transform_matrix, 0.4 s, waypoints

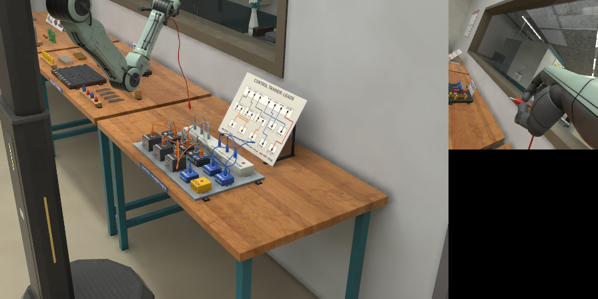R 654 421 496, 28 54 -79, 61 54 58, 0, tips 24 46 128, 24 70 131, 8 54 75, -13 51 68. Base. Camera -490 -1837 1078, 49 75 -44, 84 -54 1
matrix: -0.739 0.615 0.275 0.654 0.647 0.535 0.543 0.421 0.186 0.579 -0.793 0.496; gripper: 0.000; thumb: 0.024 0.046 0.128; index: 0.024 0.070 0.131; middle: 0.008 0.054 0.075; ring: -0.013 0.051 0.068
base: 0.000 0.000 0.000

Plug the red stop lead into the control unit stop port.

matrix: -0.739 0.614 0.276 0.653 0.647 0.535 0.542 0.422 0.185 0.580 -0.793 0.498; gripper: 0.001; thumb: 0.025 0.052 0.125; index: 0.025 0.066 0.129; ring: -0.013 0.051 0.067
